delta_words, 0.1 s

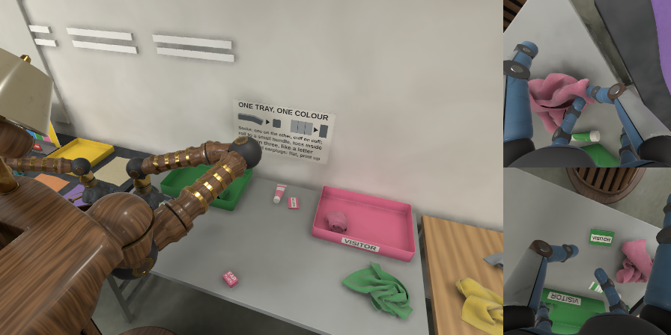R -420 924 863, 0 100 0, -70 0 71, 50, tips 0 -35 179, 146 0 157, 0 34 179, -144 0 159. L -727 1051 1045, 13 99 -2, -98 14 17, 7, tips 0 11 178, 115 0 177, 0 -15 179, -128 0 172. Base. Camera 1908, 0 60 80, 100 1 0

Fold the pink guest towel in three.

R right 0 close 1t500500500i500500499m500500500r498500498 L left 5 up 11 away 7 cw 4 close 6t500487492i500500500m500523485r499500500 B500500500
